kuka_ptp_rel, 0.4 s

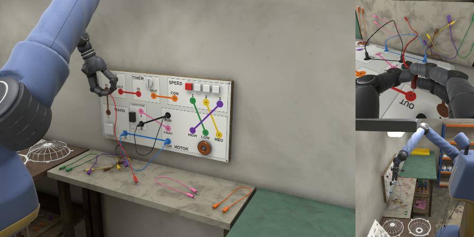R joints 132 -8 -125 89 -74 30 78, 785 106 1165, 22 -33 -92, -7 93 -36, 0, tips 0 -12 160, 15 0 160, -15 13 161. Torso joints 699. Base. Camera -397 -933 1526, 83 48 -29, 50 -87 -1

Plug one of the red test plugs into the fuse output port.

PTP_REL {A1 0.08, A2 -0.34, A3 -0.69, A4 -0.27, A5 0.71, A6 0.29, A7 0.04}
GRIP(0.5)
SET_torso({t1 1.5})
SET_base({forward 0.0, left 0.0, turn_left 0.05})
